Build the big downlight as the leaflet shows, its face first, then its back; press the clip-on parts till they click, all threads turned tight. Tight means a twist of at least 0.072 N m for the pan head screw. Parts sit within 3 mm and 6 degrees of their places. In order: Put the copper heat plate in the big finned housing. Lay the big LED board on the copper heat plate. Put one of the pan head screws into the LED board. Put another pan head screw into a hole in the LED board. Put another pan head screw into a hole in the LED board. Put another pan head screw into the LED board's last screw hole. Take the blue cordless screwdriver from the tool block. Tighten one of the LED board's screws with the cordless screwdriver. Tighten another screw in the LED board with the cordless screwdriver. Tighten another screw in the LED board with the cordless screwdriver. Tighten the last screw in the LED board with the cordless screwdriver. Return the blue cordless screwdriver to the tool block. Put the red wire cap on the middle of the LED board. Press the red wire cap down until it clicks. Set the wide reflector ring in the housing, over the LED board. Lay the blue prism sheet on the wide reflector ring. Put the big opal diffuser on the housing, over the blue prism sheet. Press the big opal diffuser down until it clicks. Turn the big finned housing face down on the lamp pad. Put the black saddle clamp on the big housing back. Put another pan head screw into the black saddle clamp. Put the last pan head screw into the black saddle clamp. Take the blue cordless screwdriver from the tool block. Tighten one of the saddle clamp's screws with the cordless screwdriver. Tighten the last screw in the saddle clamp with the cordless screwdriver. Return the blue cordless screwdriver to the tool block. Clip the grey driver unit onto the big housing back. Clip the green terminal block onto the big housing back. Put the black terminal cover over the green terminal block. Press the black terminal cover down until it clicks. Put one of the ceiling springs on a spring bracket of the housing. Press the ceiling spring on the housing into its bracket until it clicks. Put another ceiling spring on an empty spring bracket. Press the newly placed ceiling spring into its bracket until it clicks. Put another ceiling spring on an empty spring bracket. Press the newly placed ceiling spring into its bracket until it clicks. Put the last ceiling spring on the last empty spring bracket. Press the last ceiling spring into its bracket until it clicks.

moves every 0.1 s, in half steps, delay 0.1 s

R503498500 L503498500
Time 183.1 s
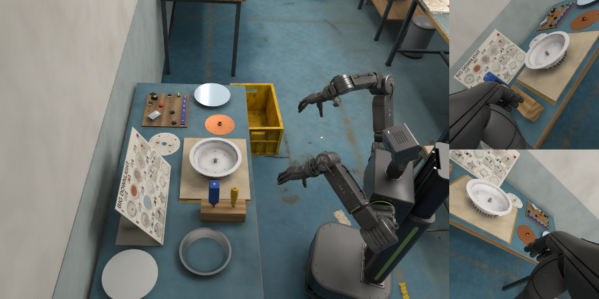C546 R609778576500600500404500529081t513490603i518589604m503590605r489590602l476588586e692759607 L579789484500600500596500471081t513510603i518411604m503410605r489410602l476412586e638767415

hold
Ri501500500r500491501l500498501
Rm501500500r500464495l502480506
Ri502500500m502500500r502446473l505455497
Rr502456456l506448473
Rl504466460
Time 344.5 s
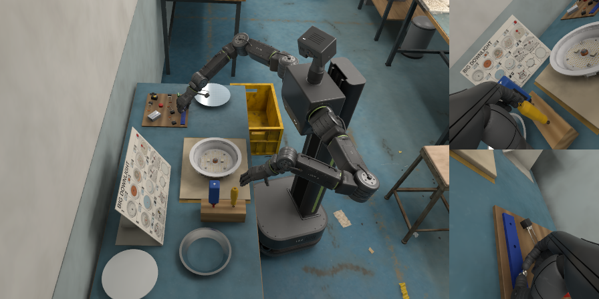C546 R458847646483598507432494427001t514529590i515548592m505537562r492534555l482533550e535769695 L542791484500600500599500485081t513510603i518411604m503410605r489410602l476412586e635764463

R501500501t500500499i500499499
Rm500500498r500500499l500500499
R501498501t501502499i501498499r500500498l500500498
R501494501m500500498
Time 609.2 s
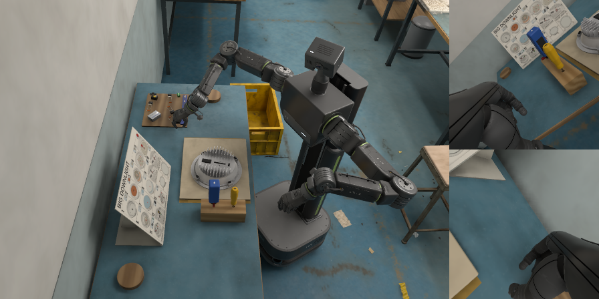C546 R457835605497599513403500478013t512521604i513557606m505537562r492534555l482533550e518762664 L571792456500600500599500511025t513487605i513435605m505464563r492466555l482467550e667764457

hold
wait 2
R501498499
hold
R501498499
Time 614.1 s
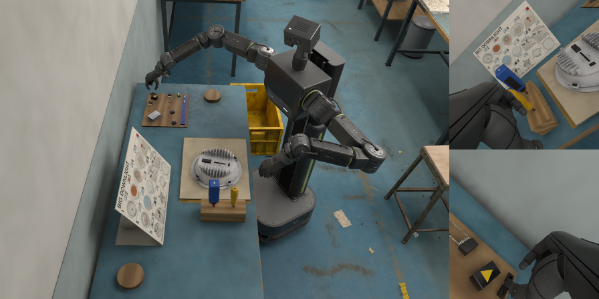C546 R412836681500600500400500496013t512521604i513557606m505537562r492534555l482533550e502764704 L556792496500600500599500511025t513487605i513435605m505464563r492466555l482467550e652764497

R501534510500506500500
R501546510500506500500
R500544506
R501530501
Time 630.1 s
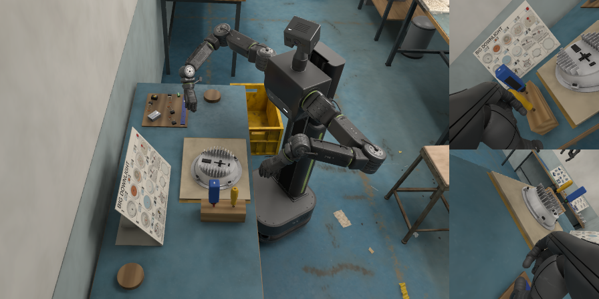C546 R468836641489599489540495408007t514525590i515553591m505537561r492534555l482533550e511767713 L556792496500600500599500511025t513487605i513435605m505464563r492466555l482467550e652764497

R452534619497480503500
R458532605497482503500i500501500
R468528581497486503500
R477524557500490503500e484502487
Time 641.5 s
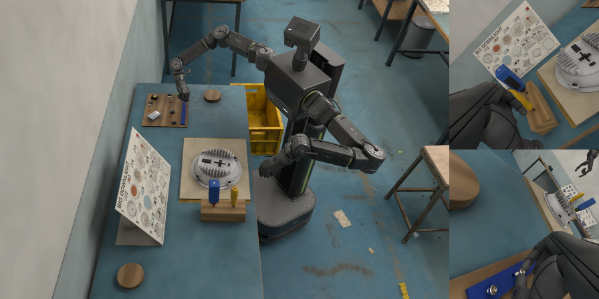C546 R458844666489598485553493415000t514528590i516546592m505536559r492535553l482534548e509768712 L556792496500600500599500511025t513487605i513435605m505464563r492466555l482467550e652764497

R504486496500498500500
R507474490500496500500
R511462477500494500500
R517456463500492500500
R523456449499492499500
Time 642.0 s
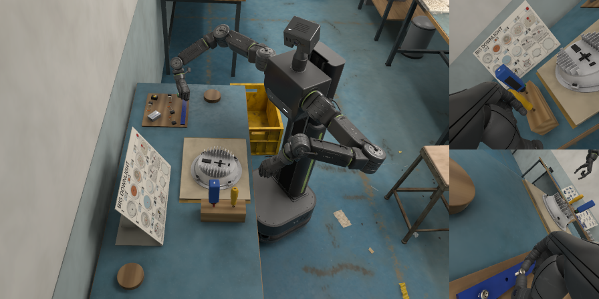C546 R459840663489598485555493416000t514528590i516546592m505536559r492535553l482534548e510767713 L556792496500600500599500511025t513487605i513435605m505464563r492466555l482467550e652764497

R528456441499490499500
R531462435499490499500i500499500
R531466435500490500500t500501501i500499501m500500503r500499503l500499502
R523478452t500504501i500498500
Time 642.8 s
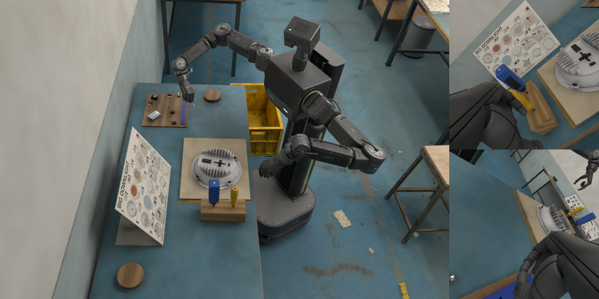C546 R465831648491598484561493421000t514534591i516543592m506536562r492534556l482533550e510766712 L556792496500600500599500511025t513487605i513435605m505464563r492466555l482467550e652764497

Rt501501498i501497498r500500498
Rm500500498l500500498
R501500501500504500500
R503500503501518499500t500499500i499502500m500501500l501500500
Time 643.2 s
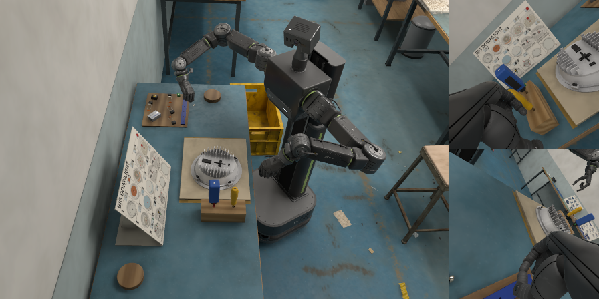C546 R465831648491598484560492421000t515533590i517542591m506536560r492534554l482533548e510766712 L556792496500600500599500511025t513487605i513435605m505464563r492466555l482467550e652765497

R504502504501532499500t500494500i499509500m500500502r500500501l500500501
R507504507501542499500t500492500i499511500
R507508510500546497500t500493500i499509500r500500502l500500501
R507508513500546497500l500500501
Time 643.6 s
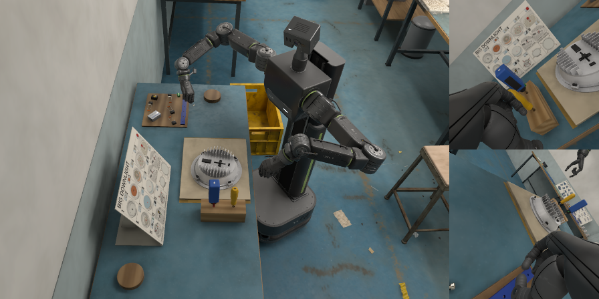C546 R465832649489598487542493410005t515526590i515552591m506536562r492534555l482533549e514766716 L556792496500600500599500511025t513487605i513435605m505464563r492466555l482467550e652765497

R507510513500546497500
R507510513500546497500
R507510513500546497500
R507508513500546497500
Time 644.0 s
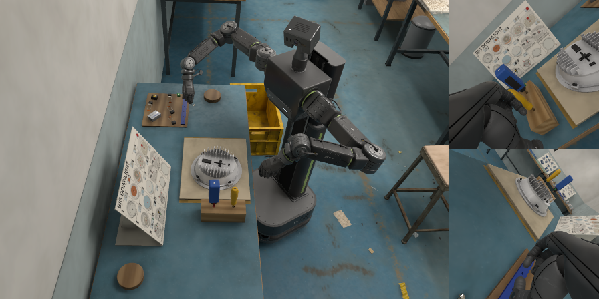C546 R466834652488599491516493402008t515525590i515554591m506536562r492534556l482533550e520766720 L556792496500600500599500511025t513487605i513435605m505464563r492466555l482467550e652764497

R506508514500546497500
R507510516500546497500
R507510516500546497500
R509510514500546497500
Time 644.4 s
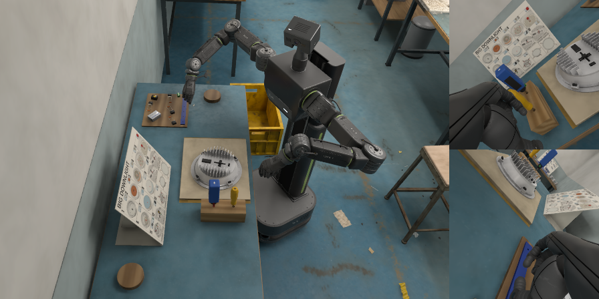C546 R467836654487599494489493401008t515525590i515554591m506536562r492534556l482533550e525766723 L556792496500600500599500511025t513487605i513435605m505464563r492466555l482467550e651764497

R507508513500546497500
R507508513499546496500
R507508513497546497500e520496508
R506510514497546497500e520498508
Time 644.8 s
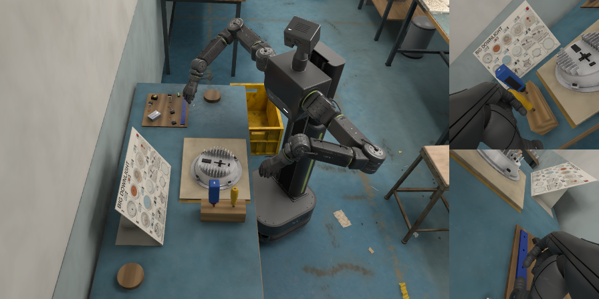C546 R468838657488599497462493408008t515525590i515554591m506536562r492534556l482533550e529764725 L556792496500600500599500511025t513487605i513435605m505464563r492466555l482467550e651764497

R507510513497546497500e518500507 Le499502499
R507510513497548497500e516502507 Le500498500
R507510513497548497500
R507510513499548499500
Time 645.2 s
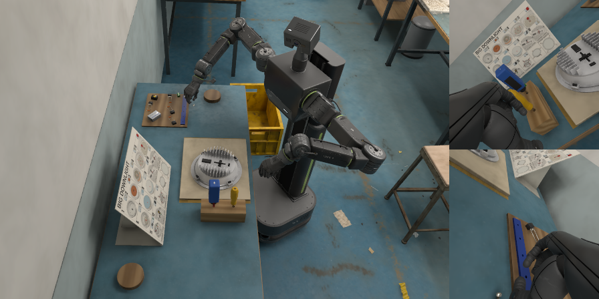C546 R469840659490599499439493421008t515525590i515554591m506536562r492534556l482533550e532765727 L556792496500600500599500511025t513487605i513435605m505464563r492466555l482467550e651765497

R506510514499546499500
R506510514499546499500
R504510513496546499500
R506510511496548499500
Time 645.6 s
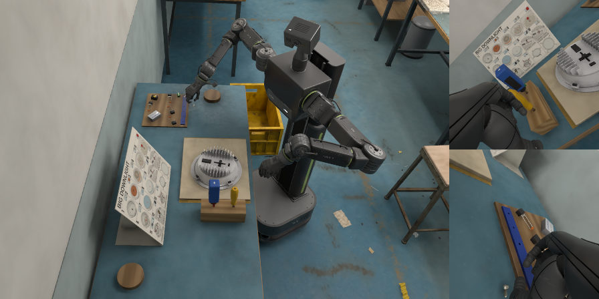C546 R470842661491600501420493441008t515525590i515554591m506536562r492534556l482533550e534767727 L556792496500600500599500511025t513487605i513435605m505464563r492466555l482467550e651764497

R504512513496548499500
R506512511497548500500
R504512510497546500500
R504512510497546500500e479496493
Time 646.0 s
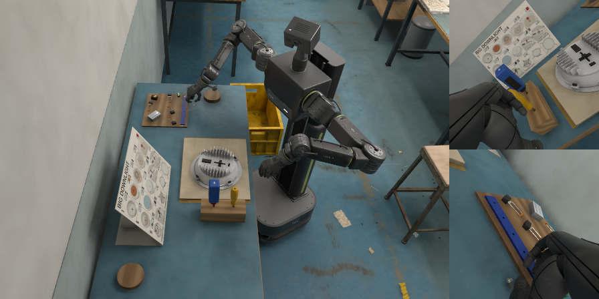C546 R471844663492600501407493465008t515525590i515554591m506536562r492534556l482533550e534769727 L556792496500600500599500511025t513487605i513435605m505464563r492466555l482467550e651764497

R504514510497546500500e470494487
R503514508497546500500e466494486
R503512506497548500500e460496483
R503510503496548499500e459498479
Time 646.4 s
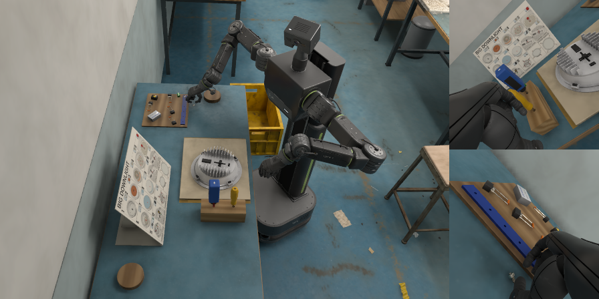C546 R471846664493600501401493492008t515525590i515554591m506536562r492534556l482533550e528768725 L556792496500600500599500511025t513487605i513435605m505464563r492466555l482467550e651764497

R501506501497542500500
R501502501497528500500
hold
hold
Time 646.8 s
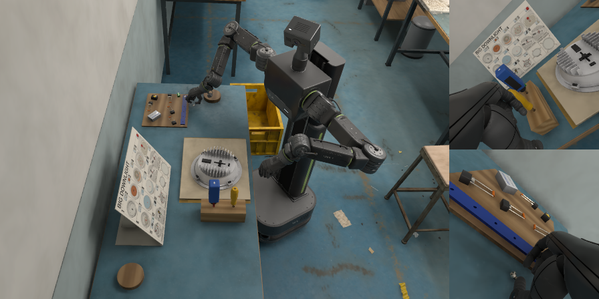C546 R471847664493600501401493511008t515525590i515554591m506536562r492534556l482533550e524768723 L556792496500600500599500511025t513487605i513435605m505464563r492466555l482467550e652764497

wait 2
R501500501
R501504501
R501508501500498500500
R501510501500496500500
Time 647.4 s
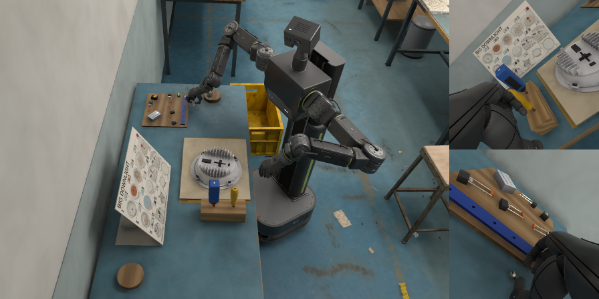C546 R471848664493600501401493511008t515525590i515554591m506536562r492534556l482533550e523768722 L556792496500600500599500511025t513487605i513435605m505464563r492466555l482467550e652764497

R501510501
R501508501500496500500
R500508503
R500506503
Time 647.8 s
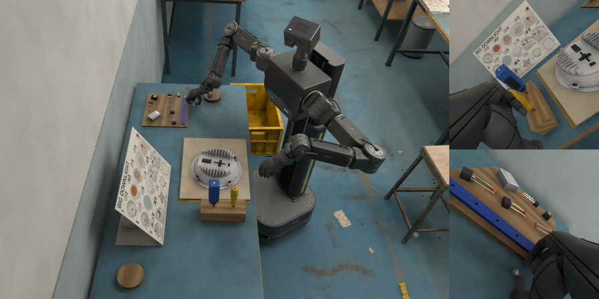C546 R471849664493600501401493509008t515525590i515554591m506536562r492534556l482533550e523768722 L556792496500600500599500511025t513487605i513435605m505464563r492466555l482467550e652764497

R501506501500498500500
hold
R501504501
R501504501
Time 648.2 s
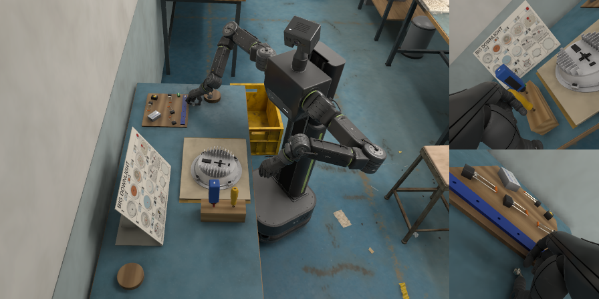C546 R471850665493600500401493508008t515525590i515554591m506536562r492534556l482533550e523768722 L556792496500600500599500511025t513487605i513435605m505464563r492466555l482467550e652764497

R501500501
hold
Ri500500501
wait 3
Rt500501500i500498500
R503500500i500498499r500500499
R506500500t500502499m500500499r500500498l501500499
R508498500m500500498l501500498
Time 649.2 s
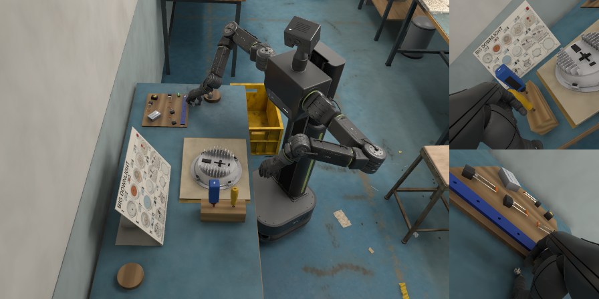C546 R471850665493600501401493508007t515526590i515553591m506536562r492534555l482533550e523768722 L556792496500600500599500511025t513487605i513435605m505464563r492466555l482467550e651764497

R510498499t500501500r500500498
R507500499i500499500m500500498l500501499
Rr499501499
R503502500t500499500i500500501m500500502r499500502l500500502
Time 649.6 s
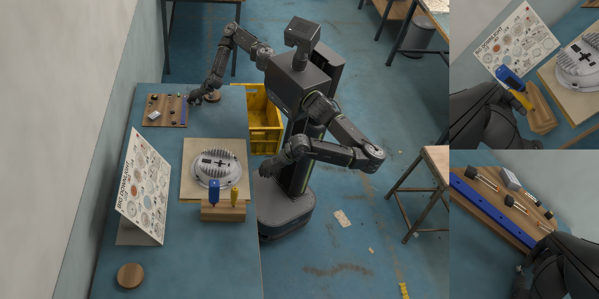C546 R472850664493600501401493508005t515526590i515552591m506536560r492534553l482533548e523768722 L556792496500600500599500511025t513487605i513435605m505464563r492466555l482467550e652764497

R501502501t500501500i500499500m500500502r500500501l500500501
R501504501t500499500i500499500m500500503r500500502l500499502
R501504501t500501500m500501500r500501500l500499500
Rm499501501r500500501l500500501
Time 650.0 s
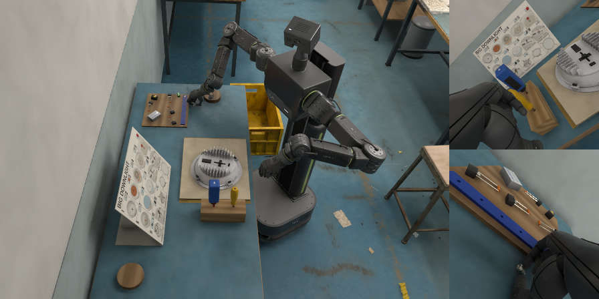C546 R472851664493600501401493508005t515527590i515552591m506536562r492534555l482532550e523768722 L556792496500600500599500511025t513487605i513435605m505464563r492466555l482467550e652764497

R501504501
Rm500500501
R501500501t500500501
hold
hold
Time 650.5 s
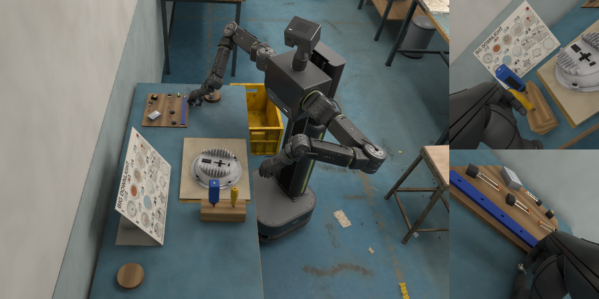C546 R472851664493600501401493508004t515527590i515552591m505537562r492534555l482533550e523768722 L556792495500600500599500511025t513487605i513435605m505464563r492466555l482467550e651764497

hold
Rt500500501
hold
Rt500499502i500501501
hold
R501500501t500501501i500497500
Rt500504500i501494500
R500502503
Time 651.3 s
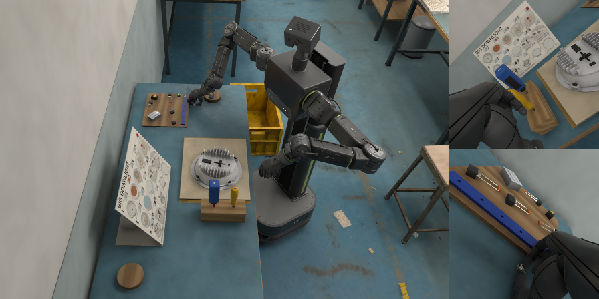C546 R473851664493600501401493508003t515528591i515551592m506537563r492534555l482533550e523768722 L556792495500600500599500511025t513487605i513435605m505464563r492466555l482467550e651764497

Rt500504500i501495500
R500500503i500495499
R501500501t500502500i500496500
Rt500499500i500499500
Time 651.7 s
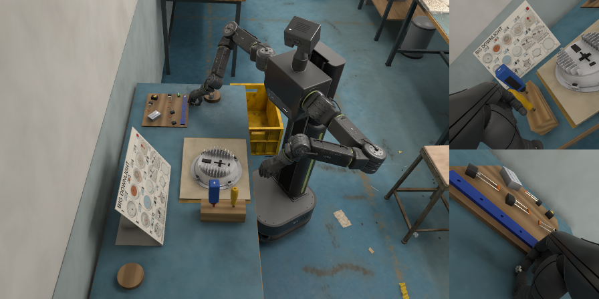C546 R472851664493600501401493508000t515532590i516545592m506537562r492534555l482533550e523768722 L556792495500600500599500511025t513487605i513435605m505464563r492466555l482467550e651764497

Rt500502498i500498498m500500498r500500499l500500499
Ri501497498m500500497r500500497l501500498
Rt501504498i501496498
R499500501m500500497l501500498
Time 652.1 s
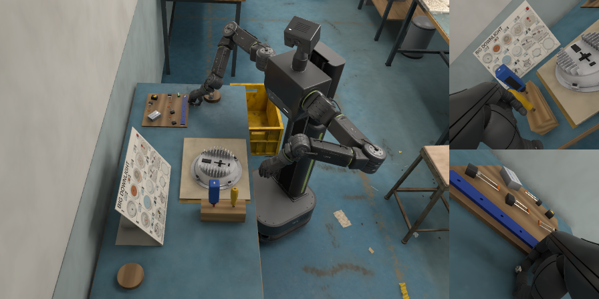C546 R472851664493600501401493508000t515532590i516544591m506537560r492534554l482533549e523768722 L556792496500600500599500511025t513487605i513435605m505464563r492466555l482467550e651764497

Rm500500497r500500498l500500498
R496500501r500500498l500500498
Rm500500497r500500498l500500498
hold
